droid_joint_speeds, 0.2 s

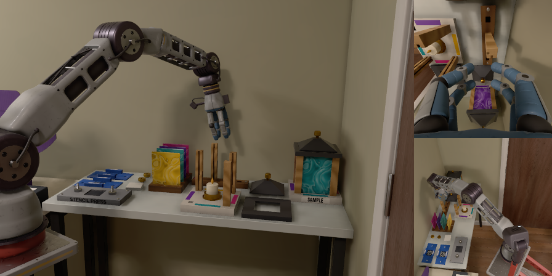R joints 4 47 59 -13 68 -24, 1011 -111 200, 10 -22 -97, 91 41 0, 29, tips 19 -23 147, 18 23 147, -18 23 146, -18 -23 147. Torso joints 415. Base. Camera -138 -849 470, 80 56 -20, 57 -82 1

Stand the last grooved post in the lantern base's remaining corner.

[-0.09, 0.14, -0.15, -0.01, 0.03, 0.07, 0.77, 0.000, 0.000, 0.000, 0.000, 0.000, 0.000, 0.000, 0.000, 0.000, 0.000, 0.000, 0.000, 0.000, 0.000, 0.000, 0.00]
